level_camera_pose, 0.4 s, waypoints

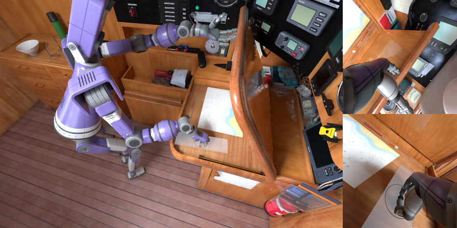R 135 960 516, 1 100 0, 97 -1 -23, 4, tips 17 33 106, 18 60 107, 6 43 74, -10 40 66. L 255 365 819, 69 -58 -43, -67 -74 -8, 96, tips 15 12 123, 21 -99 126, 4 -106 125, -13 -107 121. Camera 958, -5 78 62, 100 6 0
R534740379501600500597499477004t500500500i500500500m500500500r500500500 L564591455569442457433426492096t500500500i500500500m500500500r500500500

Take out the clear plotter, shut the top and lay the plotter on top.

R533741379500600500597500478000t501506496i501493496m500500497r500500496 L564590454568441457432427493095i501509502m500501500r500500501
